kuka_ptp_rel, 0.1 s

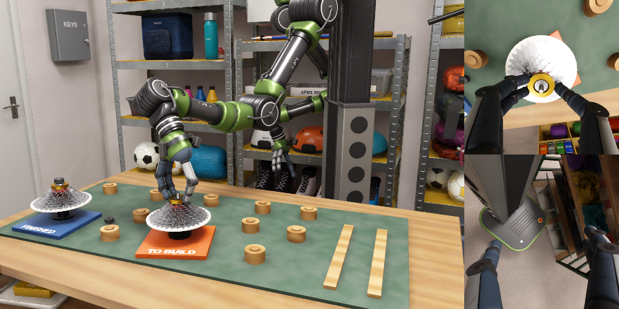R joints 2 -48 121 0 -99 -62, 92 -142 844, -4 56 -82, 63 65 42, 126, tips 0 -75 146, 12 74 147, -12 74 147. L joints 36 33 75 -42 -109 -96, 498 612 1024, 0 0 -100, -70 72 0, 38, tips 0 29 145, 12 -26 146, -12 -26 146. Torso joints 728. Base. Camera 428 1541 1352, -6 -97 -24, -100 7 -2

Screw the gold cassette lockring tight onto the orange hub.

L: PTP_REL {A1 0.38, A2 -2.11, A3 3.42, A4 3.06, A5 6.03, A6 -9.74}
L: GRIP(21.9)
L: SET_thumb({thumb_x 0.0, thumb_y -3.5, thumb_z -2.0})
L: SET_index({index_x 0.0, index_y 2.9, index_z -1.0})
L: SET_middle({middle_x 0.0, middle_y 2.9, middle_z -1.0})
